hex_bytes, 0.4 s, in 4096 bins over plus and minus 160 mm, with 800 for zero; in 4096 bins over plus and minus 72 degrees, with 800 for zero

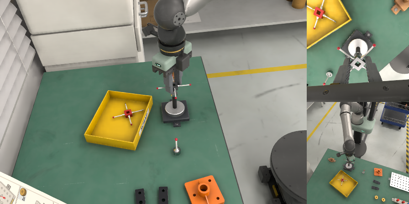R 9 578 647, 0 100 0, 66 0 75, 29. Camera 696, -6 70 71, 100 8 0

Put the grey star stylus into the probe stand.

7FF7FE878800800800DBF
